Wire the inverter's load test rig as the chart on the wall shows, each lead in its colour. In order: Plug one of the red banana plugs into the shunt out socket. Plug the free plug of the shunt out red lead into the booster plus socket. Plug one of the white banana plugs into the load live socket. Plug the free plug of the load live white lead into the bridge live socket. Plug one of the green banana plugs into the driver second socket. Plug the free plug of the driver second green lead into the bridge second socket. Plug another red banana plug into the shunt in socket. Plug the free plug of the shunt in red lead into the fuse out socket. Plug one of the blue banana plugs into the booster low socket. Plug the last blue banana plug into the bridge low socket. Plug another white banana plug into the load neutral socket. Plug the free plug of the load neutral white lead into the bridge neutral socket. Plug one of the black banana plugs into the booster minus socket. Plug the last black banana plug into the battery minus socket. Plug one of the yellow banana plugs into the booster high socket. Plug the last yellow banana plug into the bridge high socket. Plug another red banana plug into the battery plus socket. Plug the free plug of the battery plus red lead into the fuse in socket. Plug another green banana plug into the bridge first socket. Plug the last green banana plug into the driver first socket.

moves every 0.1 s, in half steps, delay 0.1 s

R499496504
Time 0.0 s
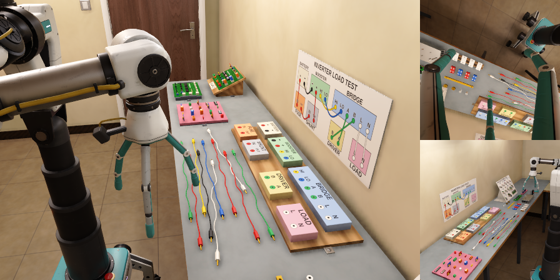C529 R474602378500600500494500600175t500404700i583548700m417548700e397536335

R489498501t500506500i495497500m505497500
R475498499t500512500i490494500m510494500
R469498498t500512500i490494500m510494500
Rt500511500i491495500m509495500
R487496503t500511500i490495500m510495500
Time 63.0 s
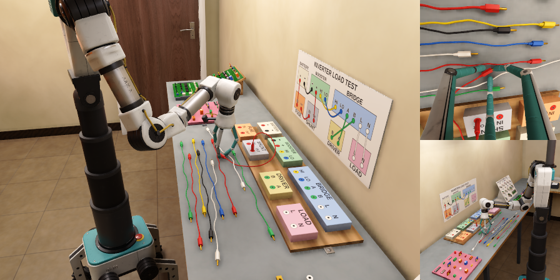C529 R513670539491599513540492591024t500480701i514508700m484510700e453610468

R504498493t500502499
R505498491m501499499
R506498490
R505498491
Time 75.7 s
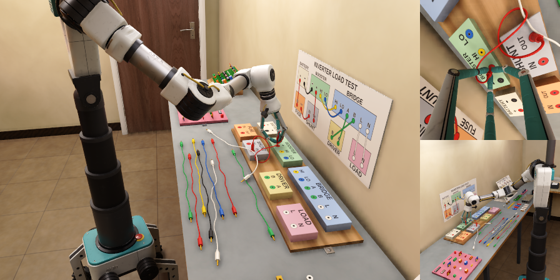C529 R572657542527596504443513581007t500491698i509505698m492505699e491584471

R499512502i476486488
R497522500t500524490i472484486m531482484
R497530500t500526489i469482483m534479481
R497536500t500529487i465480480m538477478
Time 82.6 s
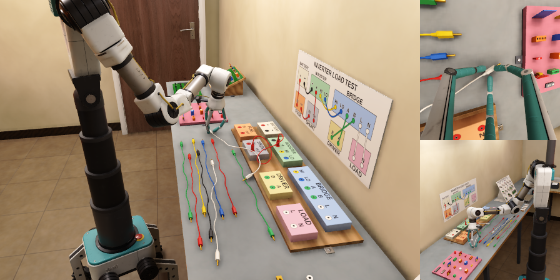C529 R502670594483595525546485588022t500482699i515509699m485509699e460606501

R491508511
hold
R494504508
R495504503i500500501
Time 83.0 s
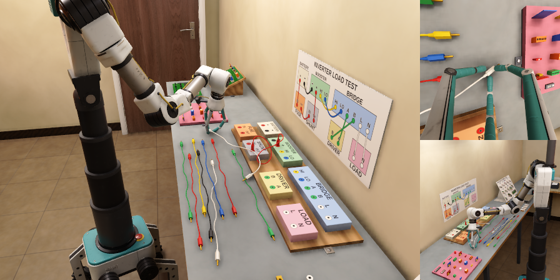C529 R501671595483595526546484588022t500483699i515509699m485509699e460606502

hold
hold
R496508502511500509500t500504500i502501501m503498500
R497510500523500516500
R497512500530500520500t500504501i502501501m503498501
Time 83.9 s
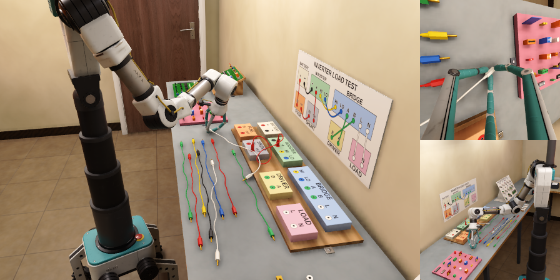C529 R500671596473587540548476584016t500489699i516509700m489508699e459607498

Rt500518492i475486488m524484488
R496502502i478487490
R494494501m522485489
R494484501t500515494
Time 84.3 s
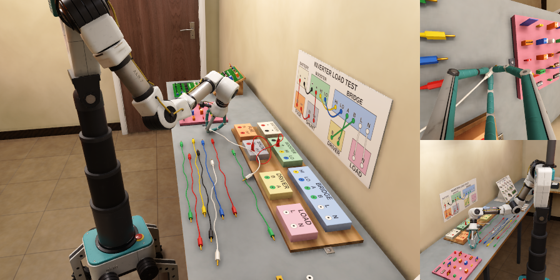C529 R500671597471586543548474584009t500491697i511507698m491507698e459607498

R497474500
R497460500t500509497i486492495m513489494
R500454500
R499462502t500510497
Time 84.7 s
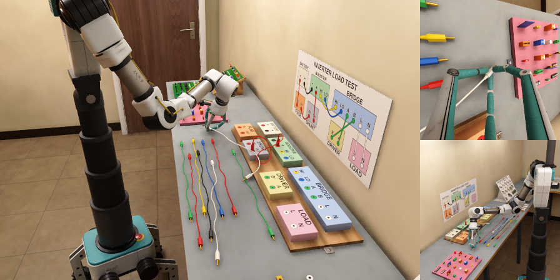C529 R500669597471586543548474584009t500491697i511507698m491506698e459607497

hold
R497488500
hold
hold
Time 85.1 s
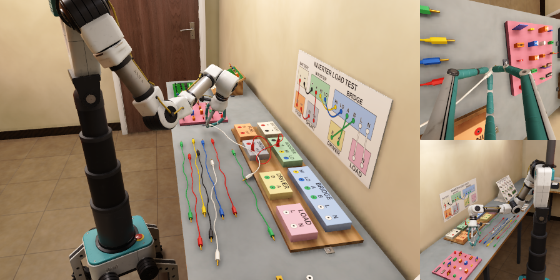C529 R500664597472586543548474584010t500490698i511506699m490506698e460607497

hold
R492484506
R487468515
R480450525
R472442534
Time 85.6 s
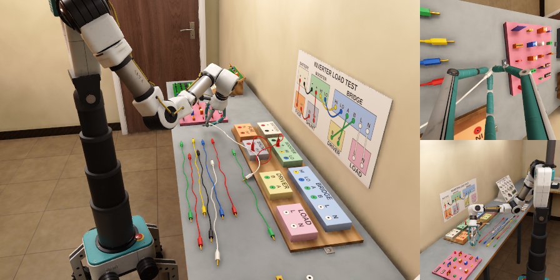C529 R499662597471586543548474584010t500490698i511506699m490506698e459607497

R464444543i487493494m513489494
R458452551
R453464557
R450474560
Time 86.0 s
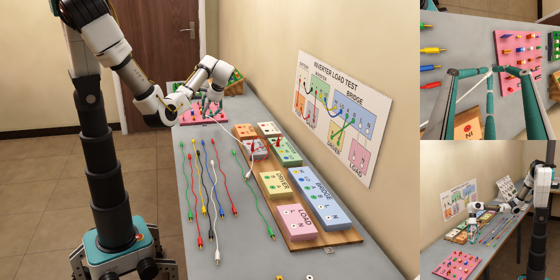C529 R495654603472586543548474584010t500489698i511506699m490505698e459607501

R451480558
R455486554
R464490546
R472492534
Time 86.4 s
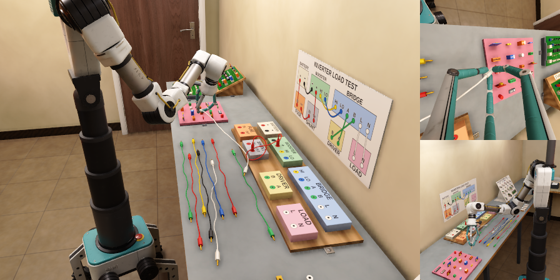C529 R488651612471586543548474584010t500489698i511506698m490505698e457606507

R482494522
hold
hold
hold
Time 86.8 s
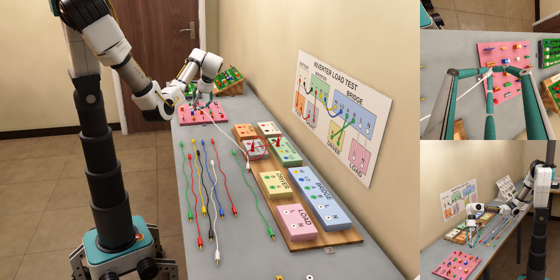C529 R485650616471586543548474584010t500489698i511506698m490505698e456606510

Ri488492495m513488494
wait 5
Rt499512496
R495498503
R488494511
R481490520
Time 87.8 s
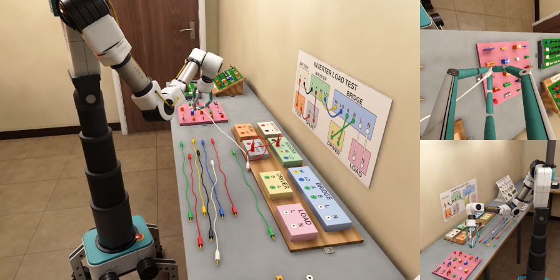C529 R484650616471586543548474584010t500489698i511506698m490505698e456606510

R473484527
R467482533
R465480536
R465480536
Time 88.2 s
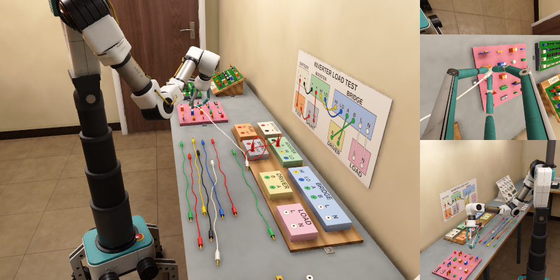C529 R481648620471586543548474584010t500489698i511506698m490505698e454605512

R465480536
R465480536t499512495i489493495
R465480536
R465480536
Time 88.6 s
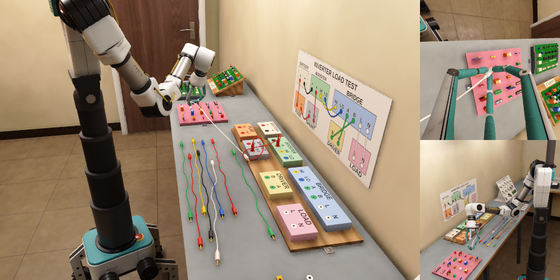C529 R476645626471586543548474584010t500489698i511506698m490505698e453605516

R465480536
R466480534
R466480534e483492530
R469482531
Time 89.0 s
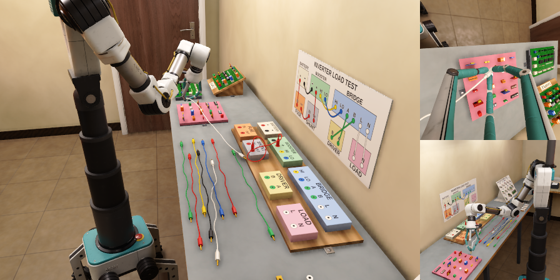C529 R471643631471586543548474584010t500489698i511506698m490505698e451603521

R474484525
R478488520t499512496i490493495m514488493
hold
hold
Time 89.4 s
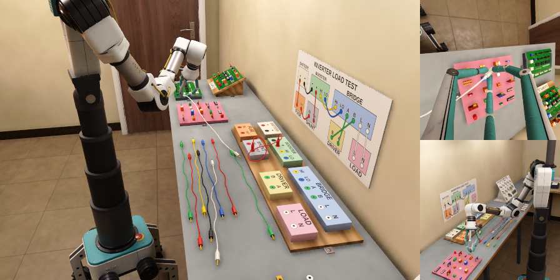C529 R467640635471586543548474584010t500489698i511506698m490505698e449602524

hold
hold
hold
hold
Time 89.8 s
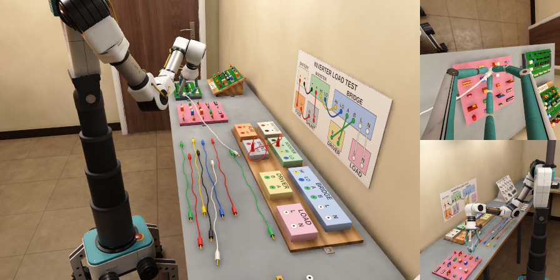C529 R467640636471586543548474584010t500489698i511506698m490505698e448602525

hold
Rt499512496i491492496
hold
hold
hold
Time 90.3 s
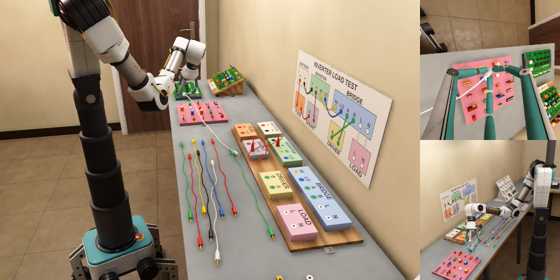C529 R467640636471586543548474584010t500489698i512506698m490505698e448602525

hold
R514488480t499509497i493495497m510490495
R530478458t499508498i494496498m509491496
R557464425500498497500t499507498i496496498m508491496
R575456401499494494500t499508498i496497499m507492497
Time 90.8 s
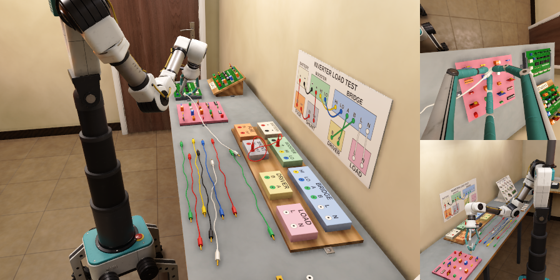C529 R468639634472586543548474584011t500489698i512506698m490505698e449603524

R590448382498490490500i497497499
R595442374499486486500m506493497e579494418
R599438369498480480500t499507498e618474390
R597438368496476476500t499507498i498498499e649448362
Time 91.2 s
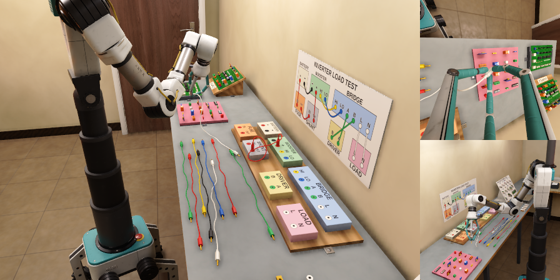C529 R483631615474587541543472586011t500489698i512505698m490505698e457604514

R596442364496470473500t499507498e658428345
R589448358495470472500t499508497i496498498m507492496e627428348
R576460350496468471500t499509497i495497498m509491496e599428341
R561474343496468471500t499508497i497498499m507492497e563438337
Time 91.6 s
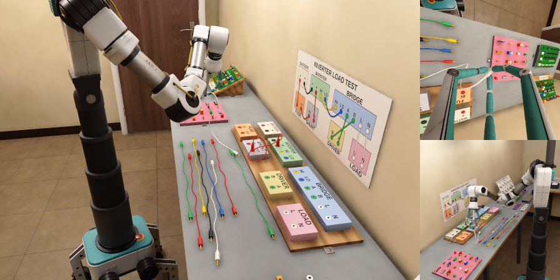C529 R499623593482591537525468591010t500489698i511505698m490505698e479596491

R545490334496468471500t499506498i499499500m506493497e534450328
R530504330496468471500t499506498
R520514326496468471500t499506498
R514518327496468471500t499506498
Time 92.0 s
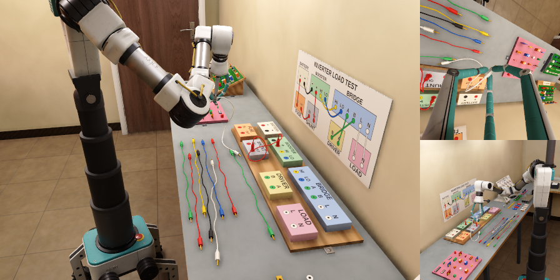C529 R507621570490594533507467594011t500489698i511505698m489505698e486587466

R513522326496468471500
R513522326494468469500
R513522326496468468500
R513522326496468468500
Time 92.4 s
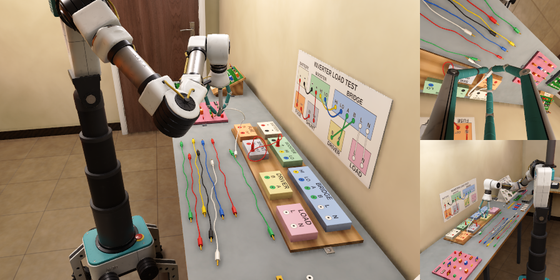C529 R510625543500595531485470594011t500489698i512505698m489505698e480580437

R507522329496468471500
R506518333496470471500
R502514351496474473500
R500508372496476476500
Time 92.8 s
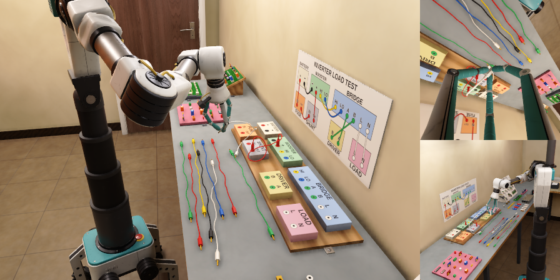C529 R513629512512595530464476590011t500489698i512505698m489505698e470558410

R496506390497476479500e512230471
R493504390497476479500e515244504
R489504373498474477500e491276511
R484504354498474477500
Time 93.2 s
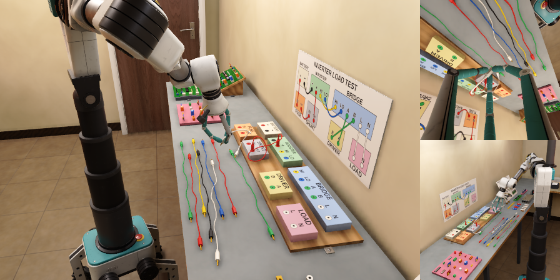C529 R514631494520593530450484585011t500489698i512505698m489505698e469519400

R479502347498474477500
R477502350498474477500
R476504357498476477500t499506498i498500500m507493497
R477506366497476479500
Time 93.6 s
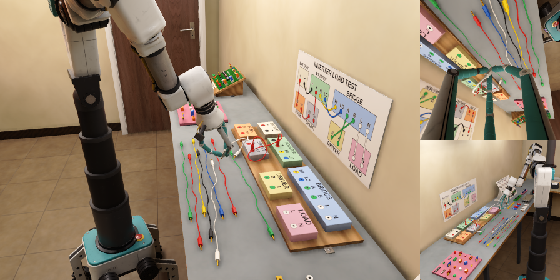C529 R514631474527591532439491578011t500489698i512505698m489505698e461497400

R475508370498476480500
R477508371498476480500
R480510368497476479500
R483510364498476477500e367550462
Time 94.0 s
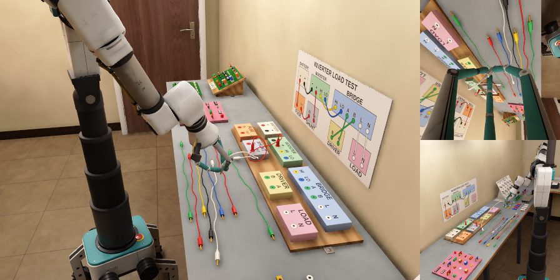C529 R511632450534587535427501569011t500489698i511506699m490505698e443496393

R497512354498474475500e384562471
R524514361497472472500
R574516402496470471500
R620518457496470471500
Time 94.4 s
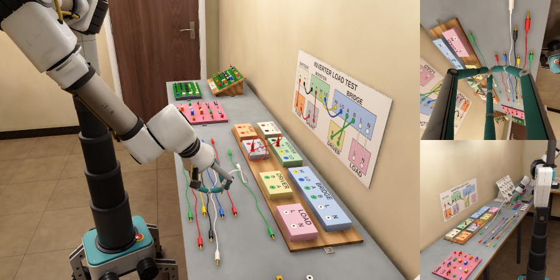C529 R511633431540583539420510559011t500489698i511506699m490505698e424504388

R653518510496472473500
R666518542496476476500
R666518557497480479500
R656524560497484482500e636562533
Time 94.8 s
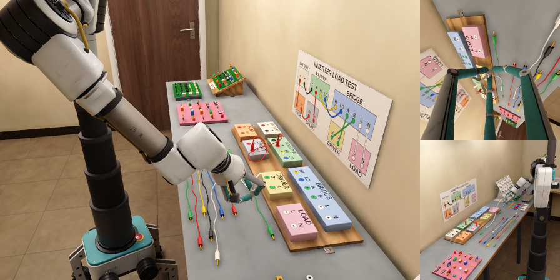C529 R534637428545577545414524545011t500489698i511506699m490505698e432518387

R634536555497490487500t499507498i497498499m508492496e632546542
R605550543499494492500t499508497i496497498m509491495e628532547
R569556529498498496500t499509497i494496498m510490495e608524546
R541558516t499509497m511490495
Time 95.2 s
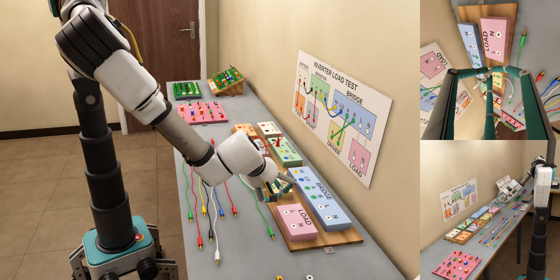C529 R555643436547574548413530539010t500490698i511506698m490505698e452526392

R519550508t499508497i496498498m509491495
R506540505t499505498i500500499m506493497
R499530502
R497520500i499499500
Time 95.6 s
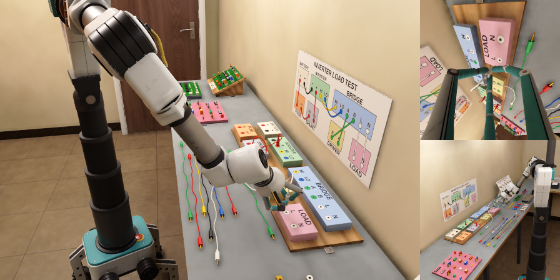C529 R559651438547574548413531539010t500489698i511506698m490505698e463528397

hold
hold
hold
hold
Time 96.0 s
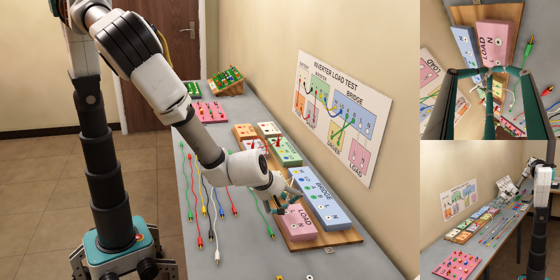C529 R560654438548574548413531539010t500489698i512506698m490505698e465528399

hold
hold
R496496502
R496494502
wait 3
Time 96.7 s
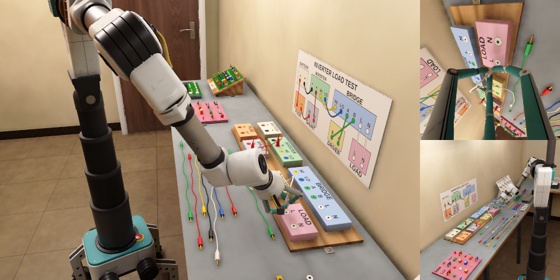C529 R559654438548574548413531539010t500489698i512506698m490505698e465528399

R496496502
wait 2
R499500504491494505500
R502502504481490507500
R503504505475488511500
R503504503477490509500
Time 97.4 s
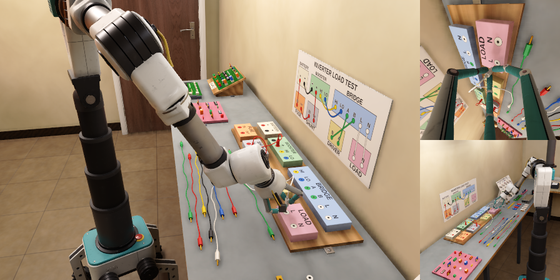C529 R559654438544578545411531535010t500489698i512506698m490505698e466528399

R500506503484494507500
R497506503
R497504503e512510510
R497502503499500502500e509510511
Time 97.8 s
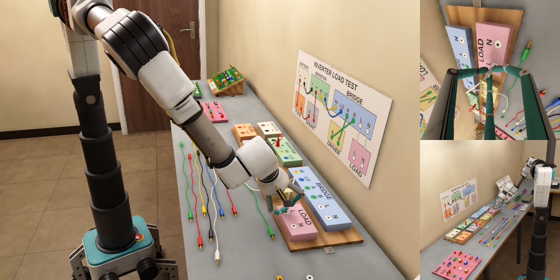C529 R560656438540583539409530529010t500489698i512506698m490505698e468529400

R498498506494500508500e515510510
R499496507487500515500e521506515
R502494510481498520500
R504496508477500525500
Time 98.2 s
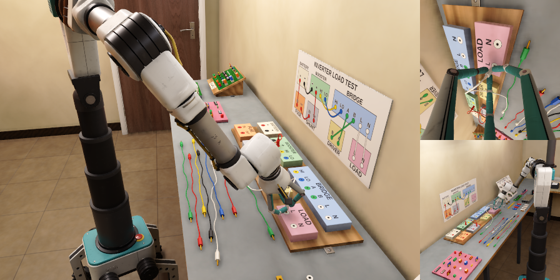C529 R560657438536586536408527528011t500489698i512505698m490505698e469529401

R502496504473500527500t499508498i496499499m508492497
R502496504471500528500i495498499m509491496e549504538
R500496500476500522500t499509497i494498498m510491495
R498496499484500516500t499509497
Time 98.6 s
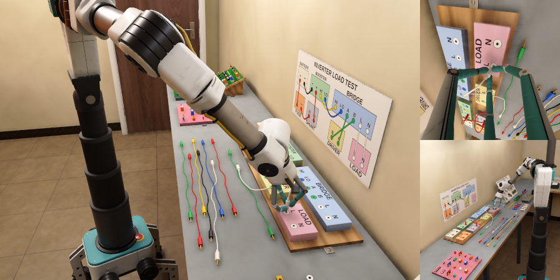C529 R560657439525594525405518524009t500490698i511505698m490504698e475529405

R494498498t499507497i497498499m509493496
Rt499508497i496497499m510493496
Rt499508497
Rt499508498
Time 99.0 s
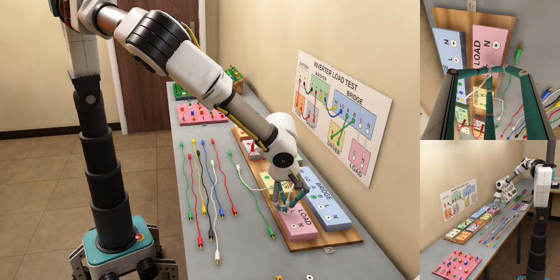C529 R560657438520596520404515524008t500490697i510506698m490504697e478529407

Rt499509497i495496498m511492495
Rt499517493i483489492m521486490
R494500501t499528487i470482483m534479480
R493506499t499528487i470482483m534478480
R494510501t499527488m535478480
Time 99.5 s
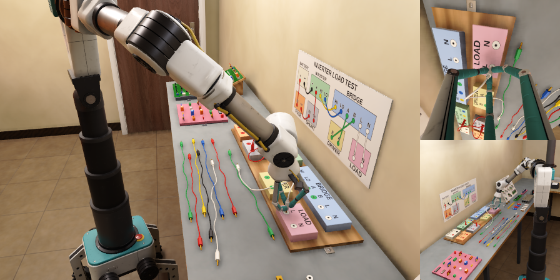C529 R560657438520596520404515524007t500491697i509505698m491503697e478529408

R494518501t499527488i472481485e506518508
R494526501t499527488e508526509
R494532501
R493532502t499527488i473481485m536480479
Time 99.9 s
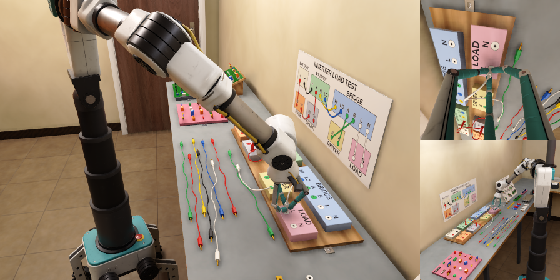C529 R560659438520596520404515524006t500492697i508505697m490503697e479531408

R493530502t499527488
R493528502t500526488i469481482m536483481
hold
hold
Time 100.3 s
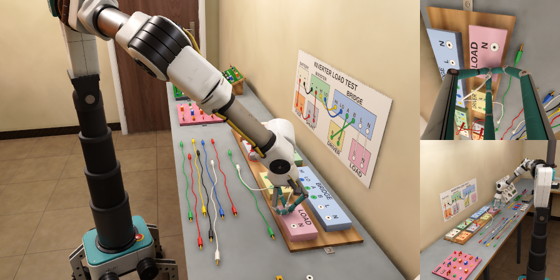C529 R560661438520596520404515524006t500491697i507505696m490502697e479532409

hold
R493508502499500502500t500518493i479487490m525489489
R493500502t500504498i495497498m506497498
R495494503t500499500i501500500m500500501
